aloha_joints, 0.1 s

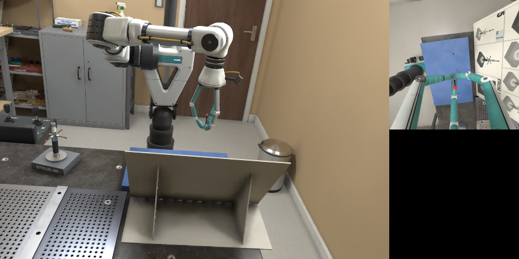R joints 120 10 -97 75 -67 93 -73, 527 96 218, 1 0 -100, 74 -68 1, 7, tips 0 -9 199, 9 6 199, -9 5 199. Torso joints 283. Base. Camera 1461 -139 680, -87 19 -45, 15 98 11
[2.092, 0.178, -1.699, 1.312, -1.163, 1.629, -1.279, 0.04, 0.000, -0.009, 0.199, 0.009, 0.006, 0.199, -0.009, 0.005, 0.199, 0.283, 0.000, 0.000, 0.000]

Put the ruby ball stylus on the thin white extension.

[2.100, 0.360, -1.684, 1.478, -1.173, 1.653, -1.384, 0.00, 0.000, 0.001, 0.196, -0.004, -0.003, 0.194, 0.004, -0.002, 0.194, 0.283, 0.000, 0.000, 0.000]
